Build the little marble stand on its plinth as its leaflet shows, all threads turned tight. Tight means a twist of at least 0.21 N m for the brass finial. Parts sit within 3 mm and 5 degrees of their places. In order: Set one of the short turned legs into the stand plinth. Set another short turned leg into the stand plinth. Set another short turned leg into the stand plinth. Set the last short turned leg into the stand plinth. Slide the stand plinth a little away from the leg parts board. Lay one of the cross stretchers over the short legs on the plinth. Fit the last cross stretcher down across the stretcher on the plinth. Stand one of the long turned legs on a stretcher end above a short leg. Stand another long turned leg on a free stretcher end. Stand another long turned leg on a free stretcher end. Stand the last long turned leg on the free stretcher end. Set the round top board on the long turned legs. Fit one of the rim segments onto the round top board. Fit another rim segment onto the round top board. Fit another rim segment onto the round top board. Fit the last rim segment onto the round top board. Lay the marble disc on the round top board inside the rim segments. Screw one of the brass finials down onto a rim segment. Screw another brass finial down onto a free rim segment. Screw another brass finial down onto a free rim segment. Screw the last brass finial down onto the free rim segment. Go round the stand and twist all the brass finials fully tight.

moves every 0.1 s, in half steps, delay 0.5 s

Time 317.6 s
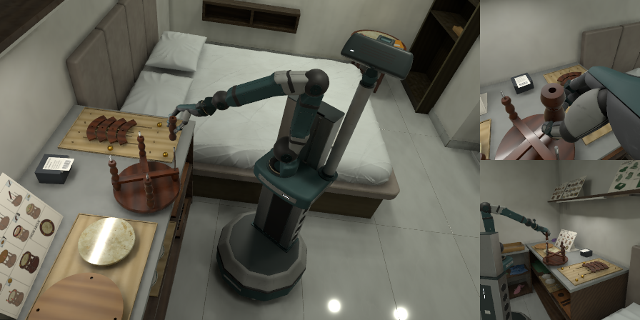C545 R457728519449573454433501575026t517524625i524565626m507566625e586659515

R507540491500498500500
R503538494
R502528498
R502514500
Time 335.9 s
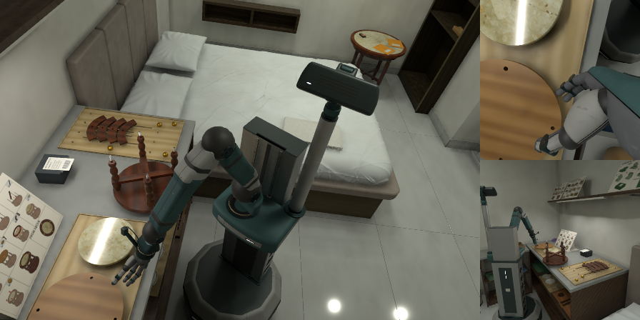C545 R431787377440549437527587541075t515502624i524592625m506592625e502669432

R500500500
R498508498
R494522497
R491542495
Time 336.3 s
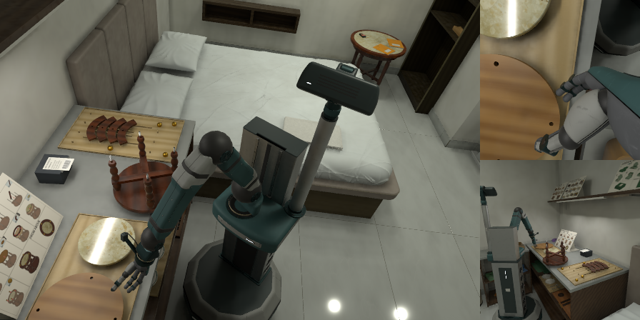C545 R432788376439549437529587540075t515502624i524592625m506592625e501669431

R491556495
R491558495
R491550495
R485530494
R479512491500502500500
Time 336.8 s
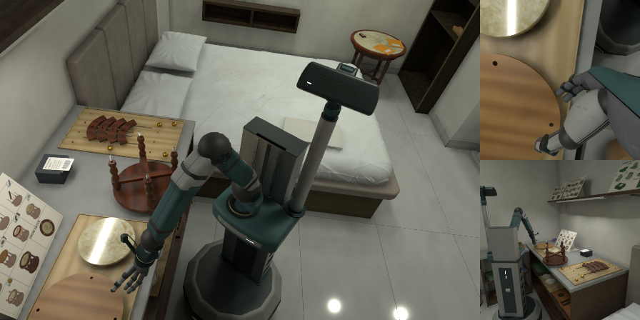C545 R431791375439549437529587540075t515502624i524592625m506592625e498672428

R476502487
R478500489
hold
Rm501501500
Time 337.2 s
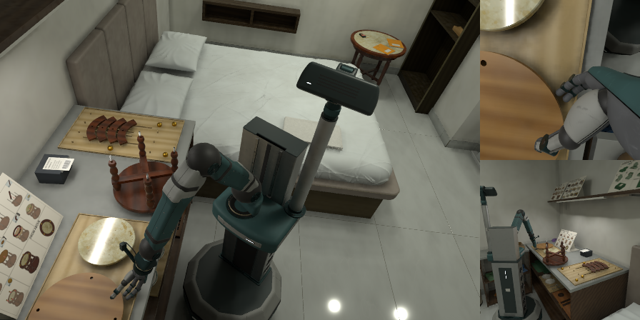C545 R429802374439549437529587540075t515502624i524592625m506592625e491678423

hold
hold
R498492500t500503500i500497500m500498500
R498482500t500509501i499494501m500496500
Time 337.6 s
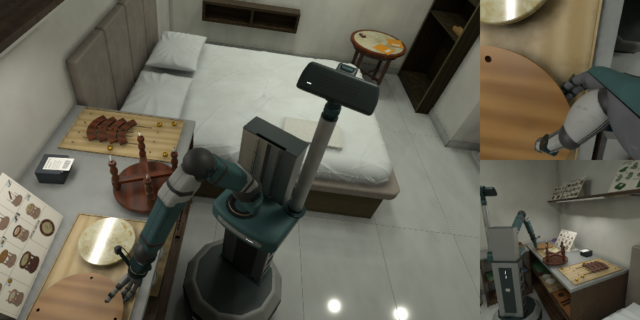C545 R424803372439549438529587540075t515502624i524593625m506591625e490680422

R498474502498500502500t501518500i499490501m499491500
R500468502t501519500i499489501m499491500
R498460502498500502500t501522497i499487500m500490499
R496452501t501514498i500491500m500494499
R490446499501502496500t500509498m500496499
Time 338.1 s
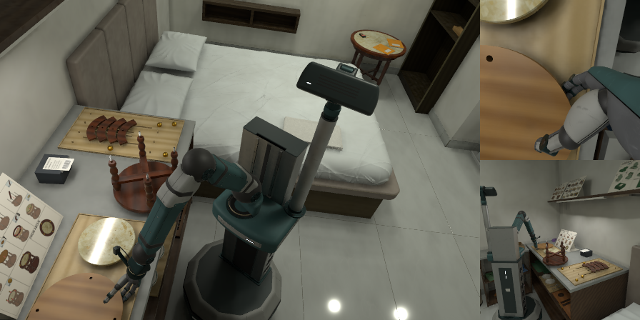C545 R424802372439549438529587540074t515503624i524592625m507591625e490679423

R485444496505502493500t500506499i500495500m500497500
R481442493507502491500t501516494i499481496m500487497
R479444493507502491500t501515495m500484497
R475444491507502491500i499484497
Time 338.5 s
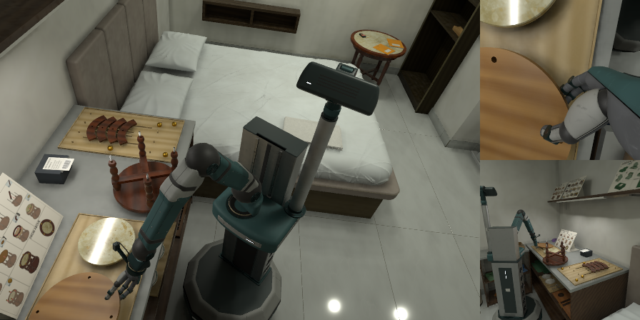C545 R424794372438547438528588539040t516526624i523581626m506580625e494675426

R474448489507500493500t500501500i500494499m500495500
R472448488505500493500t499498502i500494500m500498501
R470450486505502493500t499492503i501498500m500501502
R468450484505502493500t498488504i501501501m500504503
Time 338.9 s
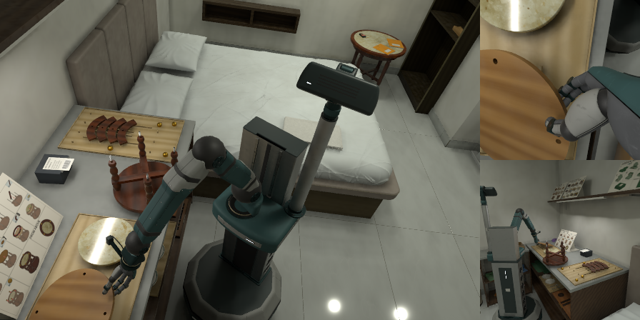C545 R421783371439552440533585541018t517538620i523572625m506571623e497672429

R466454484505502493500t499489503
R463456483505500493500t499489502i500503500m500504501
R463458481505500493500i500502500
R470468484503502495500
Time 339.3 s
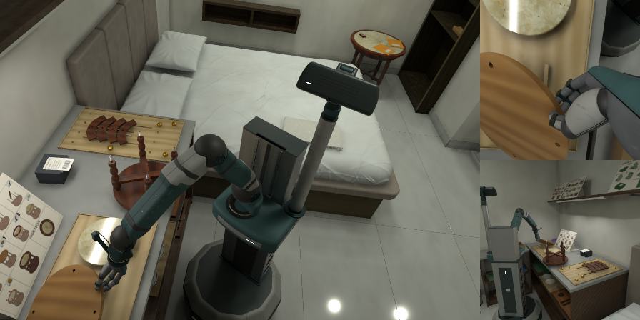C545 R415771368442559444538581545010t517539621i523566625m506564623e497672429

R483484492502502498500i500499500m500501500
hold
Ri500497500
R500500500500500500500
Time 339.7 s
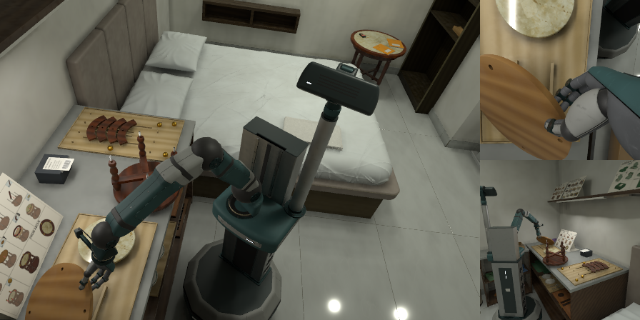C545 R409763365445564446542577548027t515527624i524570625m506568625e493675427

R494494497i500496500
R483484490502500498500
R474490485
R470514484502500498500i499497499
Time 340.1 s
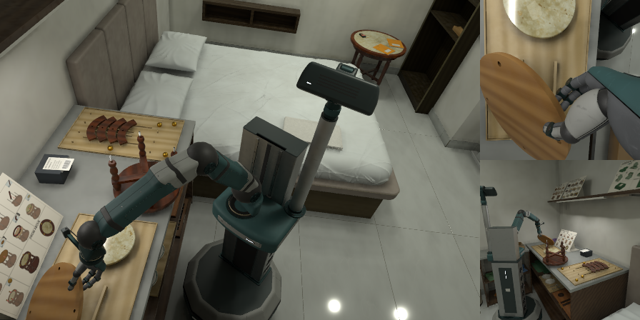C545 R406760364446566448544575548031t515525624i524572626m506569625e491677426

R470532486
R470538486500502500500
R474532489
R481526491
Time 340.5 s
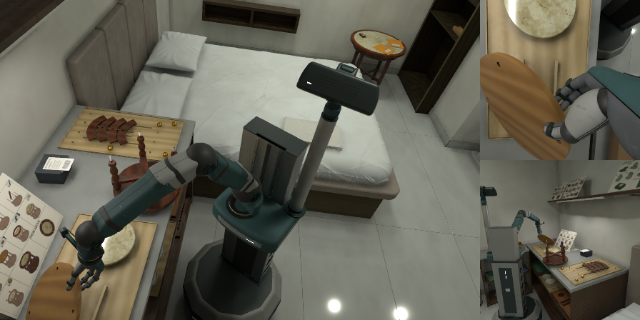C545 R403758363446567448545575549030t515525624i524570626m506569625e489679424

R487516494
hold
Ri501499500
Rt500504500i501500500m500495500
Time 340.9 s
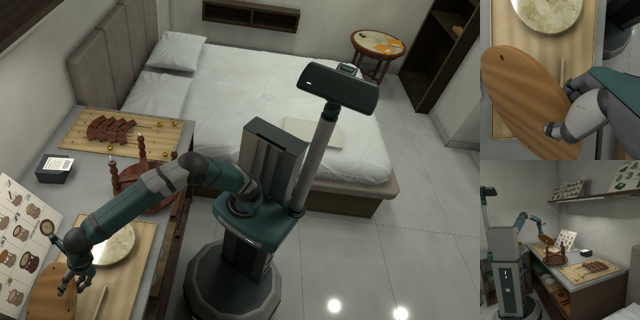C545 R397765359447567449546574549029t515525624i523569625m506569625e483686420

hold
Rm500495500
Rt500503500i500499500m500495500
Rt500503500m500501500
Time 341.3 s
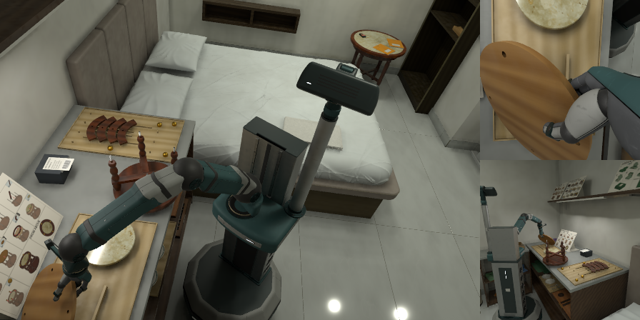C545 R395767358446567449546574549030t515525624i523569625m506569625e482687420

Rt500503500m500501500
Rt500503501
Rt500503501
Rt500504500i500499500
Rt500506500
Rt500506500
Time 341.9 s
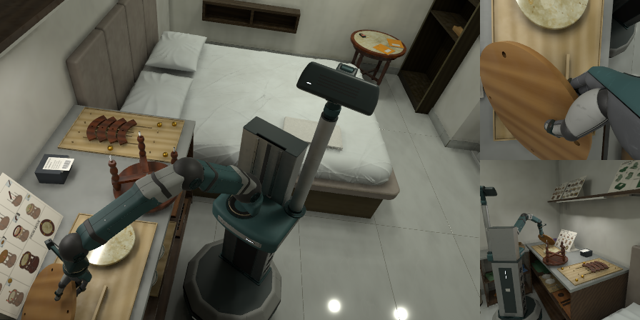C545 R395767358446567449546574549022t515530624i524570626m506566626e482687420

Rt500505500
Rt500505500
Rm500499500
Rt500507497i499495499m500496498
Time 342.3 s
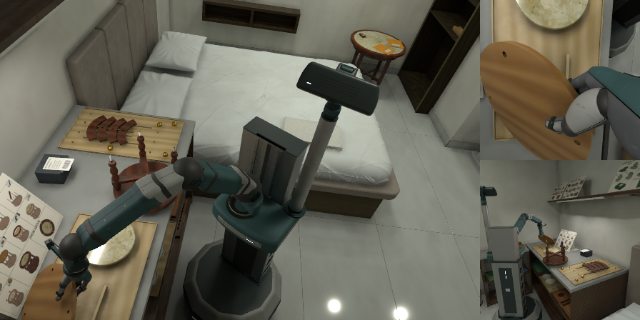C545 R395767358446567449546574549019t515535625i524570626m506566626e482687420

Rt502515493i498490498m500491497
Rt503524488i498485496m499486495
Rt502520490i499487496m499488495
hold
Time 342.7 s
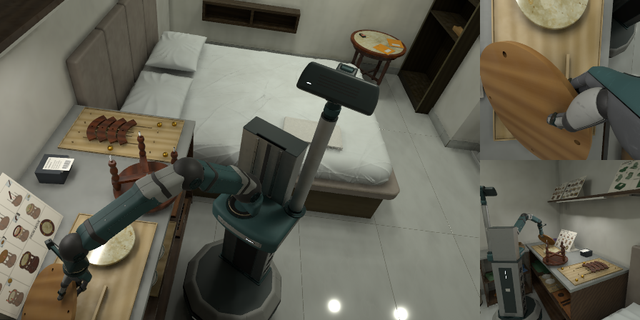C545 R395767358446567449546574549012t515541625i524570626m506566626e482687420

hold
Rt502522489i498487496m500488495
Rt502524488i498486496
hold
Rt501517492i499490497m500491496
Rt501518491i499489497
Rt501517493i499490498
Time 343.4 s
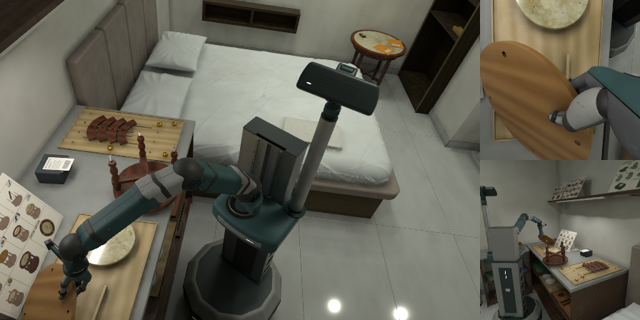C545 R395767358446567449546574549007t516544623i524568625m506563625e482688420

hold
R500498502t501520491i499488497m499490496
R500498502t502523489i498487496m499488495
Rt502524488i498486496
hold
Rt501521490i499488497m499489496
Rt500515493i499490498m499492497
R502496502498500502500
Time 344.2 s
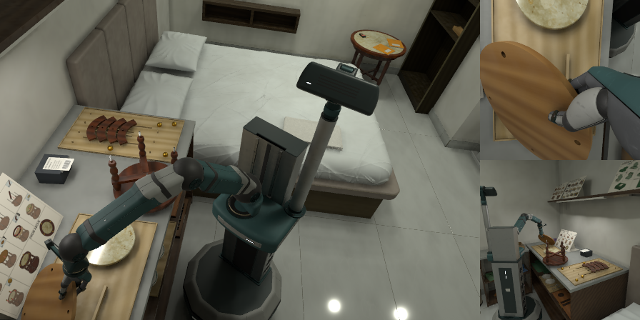C545 R395767359446567449546574549007t516544623i523568625m507564625e482687420

R502496502497500505500t501518492i499489497m500490496
R505494503493500509500m500490496
R508492503490498514500
R512488502487498520500t501520491i499489497m499489496
R516484500481498525500t502523488i498488496m499488495
R520478497479498527500t502525487i498488496
R525476493478496529500
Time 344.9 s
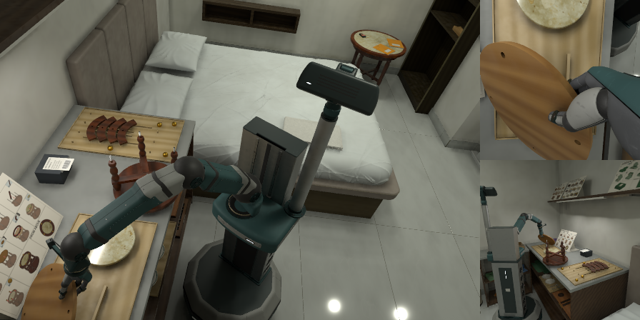C545 R395767359444564448544577547007t516543623i524568625m507564625e483685421

R526474486476494532500t501526487
R530474482476494530500
R531472476476494530500
R535470473476492530500
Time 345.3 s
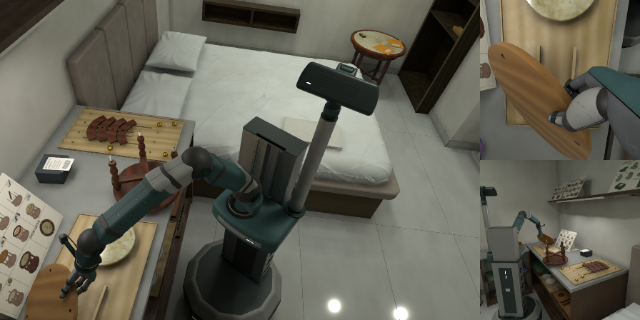C545 R398763358436548440530587538008t516542624i523567625m506563624e490678425

R535466473476492530500
R535460473476490530500
R535452473478490529500
R535442475478490531500
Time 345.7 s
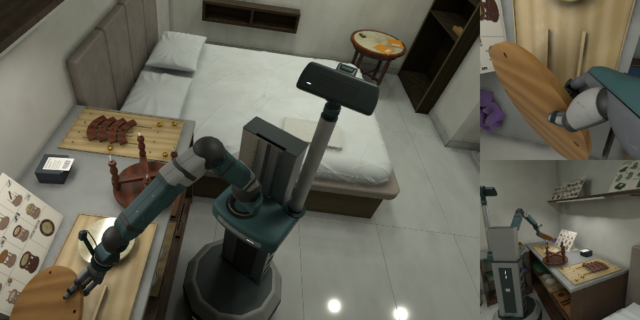C545 R404758354431524432510597523008t516542624i523567625m506564624e498672429

R536434479478490531500t500526487
R536428481480490529500
R532428482481490527500
R528436484483492524500
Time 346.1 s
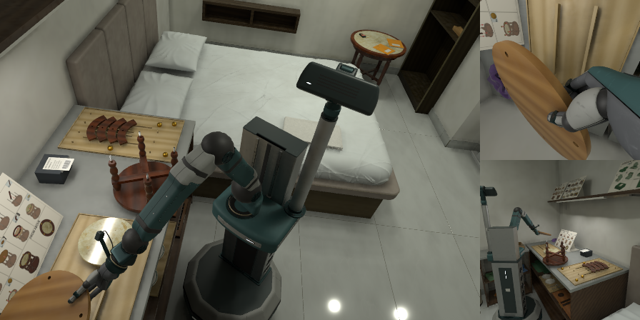C545 R412747347434496425487599506008t517542624i523567625m506564624e504668431

R520452487487494520500
R513466492492496513500
R507480495495498509500t499526487i499488497
hold
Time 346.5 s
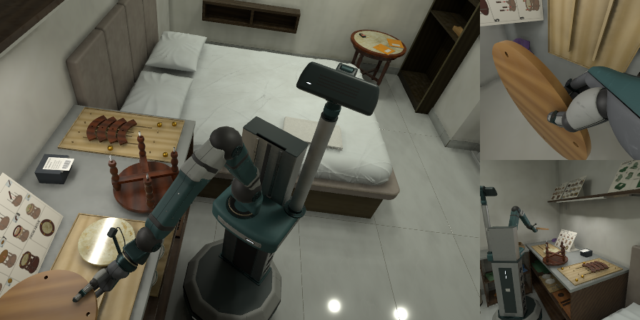C545 R418734344441476423471595493008t516542624i523567625m506564624e509665434

hold
R500498500497500505500
hold
hold
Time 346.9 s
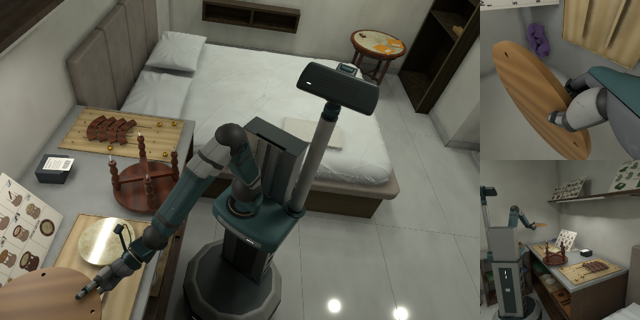C545 R422726342446467423463592487008t516542624i523567625m506564624e512664435

R500498502496500503500
hold
hold
R497498508
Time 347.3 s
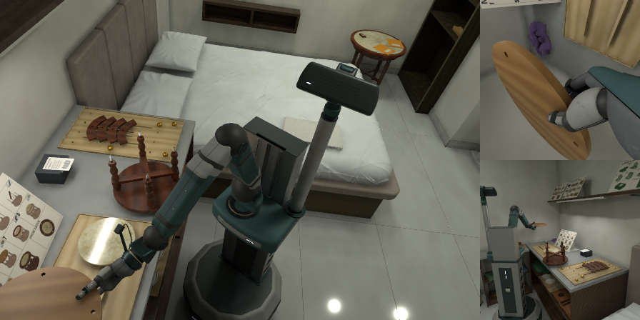C545 R422726342447466423462591486008t516542624i523567625m506564624e512664435

R496498519498502502500t498526487
R491496538496506503500
R487496556496510503500
R482496575499512504500
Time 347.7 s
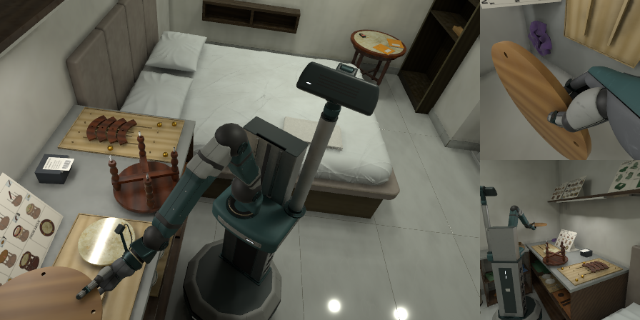C545 R422726342446465423462591486008t516542624i523567625m506564624e512664435

R480498590498516502500
R479496600496518503500
R482496603496518503500
R484498605498518502500
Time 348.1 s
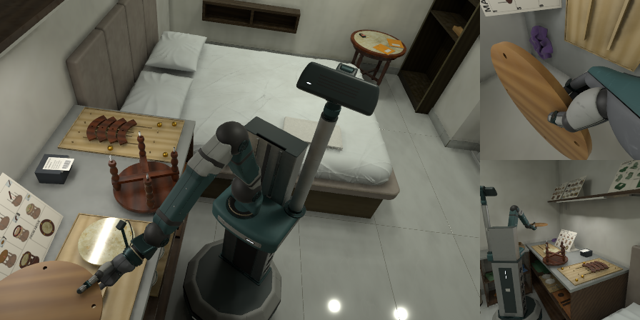C545 R420726349443465425461591487008t516542624i523567625m506564624e513663438

R488498605498518502500
R492498606498520502500
R496496607499520504500
R502496605499520504500
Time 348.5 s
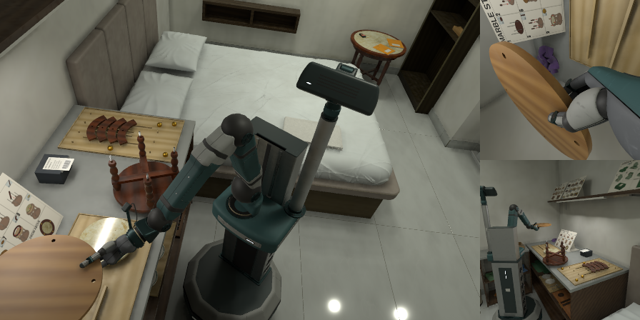C545 R416726369435465432460591491008t515542624i523567625m506564624e517661445

R506496600498520502500
R506498588498518502500
R503498570498514502500
R501498548499510504500
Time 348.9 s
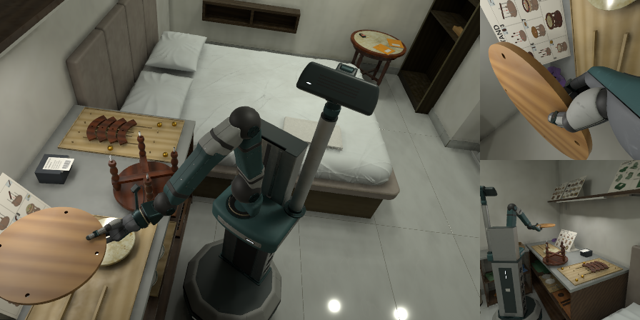C545 R415726390427465441459591497008t515542624i523567625m506564624e523659452

R500496532499506504500
R500496516498504502500
hold
hold
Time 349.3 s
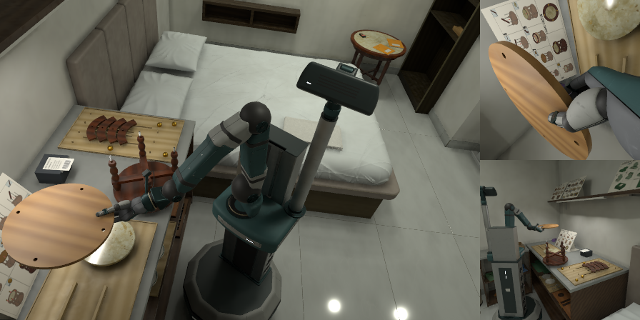C545 R416726408421465450459591502009t515542624i523567625m506564624e530659457

hold
B498500503
B493500513
B485500527
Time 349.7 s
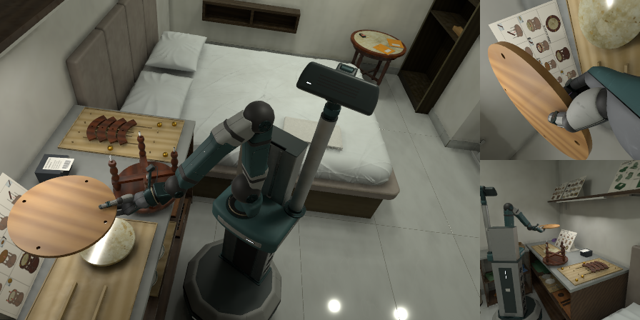C545 R416726412419465453459591503008t515542624i523567625m506564624e532659457

R504496501 B476499542
B469499554
R504496501501500504500 B463498563
R500498500 B459498570
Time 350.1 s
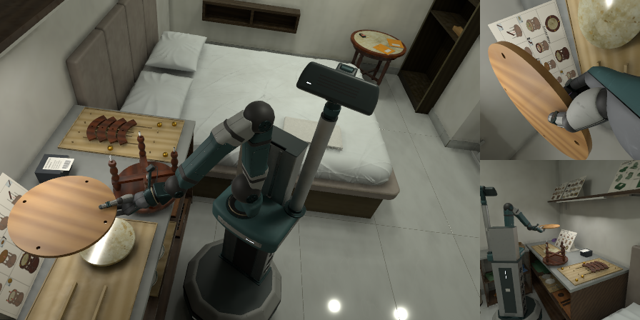C545 R417726411420466452459591502008t515542624i523567625m506564624e533659458

R502498500499500504500 B457497575
Rt498526487i499488497m500489497 B456497577
B457497576
B460497570
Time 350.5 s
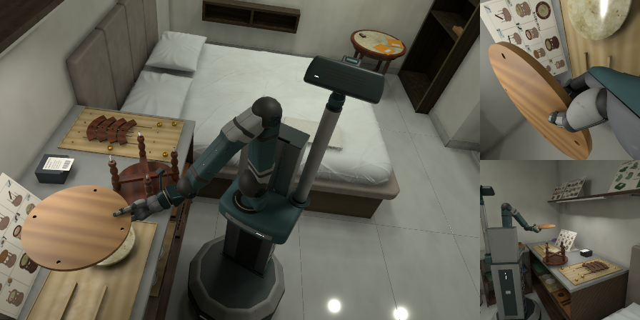C545 R434726404428465440459591496008t515542624i523567625m506564624e541659467

B464498563
R498498498i499489497m500487495 B469498552
B476499540
B485499526
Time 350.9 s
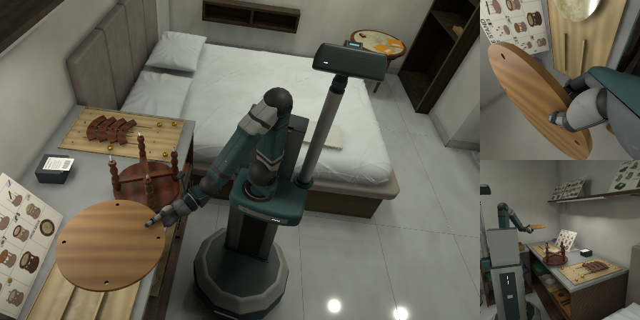C545 R460726398443465426461591487009t515542624i524567625m506565625e550659483

R498500498 B494500512
R496500499 B503500510
B512500519
R500498498t502525487i499490497m499485495 B521500534
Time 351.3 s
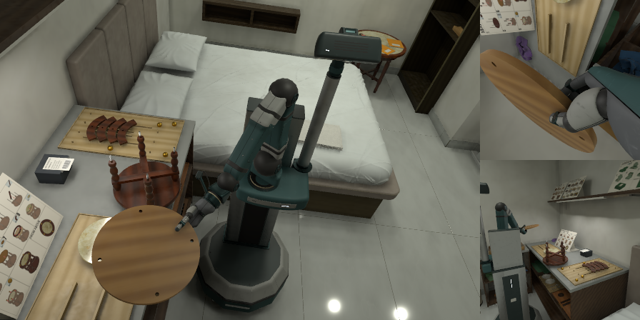C545 R481726397456465417463591481008t513542623i524566625m506566625e555659495

B530501549
R503498495 B537502562
B542502570
B546503575
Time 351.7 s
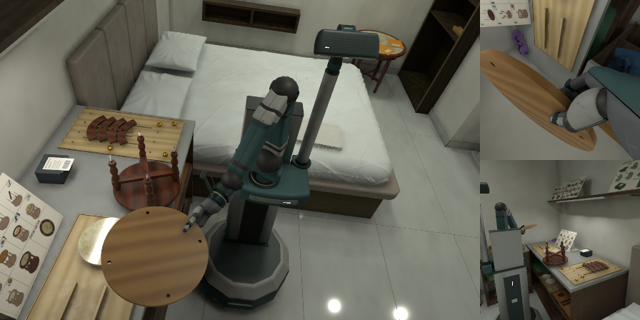C545 R483726394458465416464591480008t513542623i524566625m507566625e556659495

B548503578
B549504579
B547503575
B542503568
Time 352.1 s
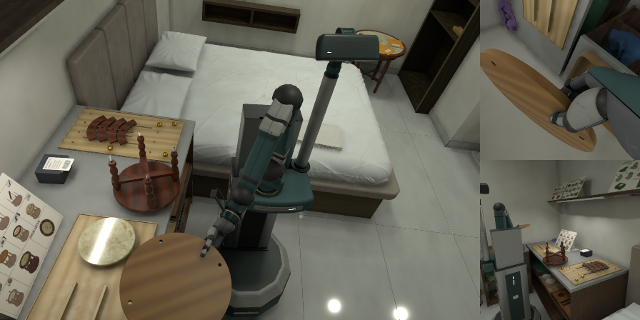C545 R504726369473465410468591474008t513542623i524566625m506566625e559659480

Rt503525487 B537502559
B530502548
B522501534
R498496502 B512501519
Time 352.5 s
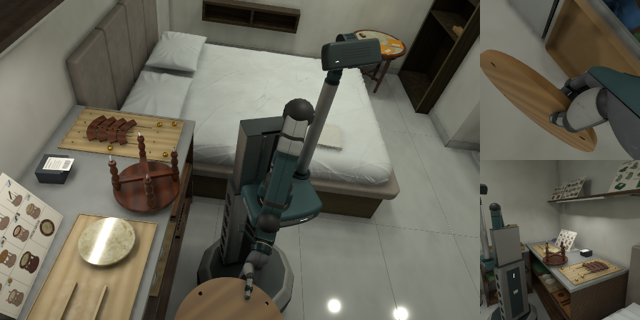C545 R538726341493465407474591468008t513542623i524566625m506566625e567659462

R497496505 B505501504
R494496503 B503501491
B505500480
B508500469
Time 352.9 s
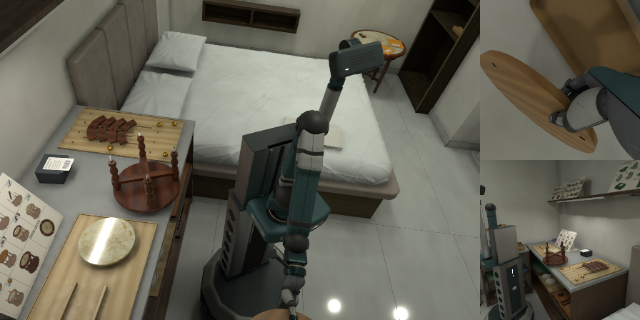C545 R563726326507465407479591465008t514542623i524566625m506566625e574659451

B512500460
R498498500 B515500450
B517500441
R498498500 B519499433
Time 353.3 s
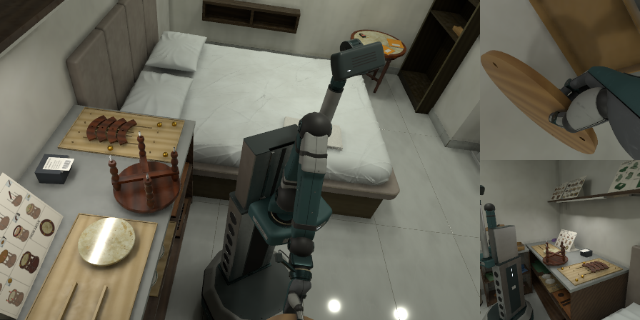C545 R562726325505465406478591465008t514542623i524566625m506566625e575659449

B522499428
R498498500t503526487i498489497 B524499423
R498498498496500501500 B525499418
B525498414
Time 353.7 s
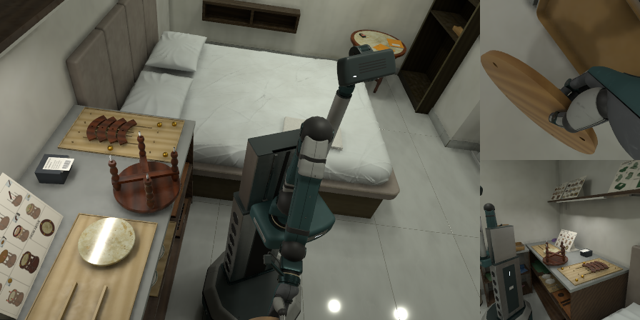C545 R543726322491465407473591469008t514542623i524566625m506566625e575659442

B525498413
B525498415
B525498417
B524498420
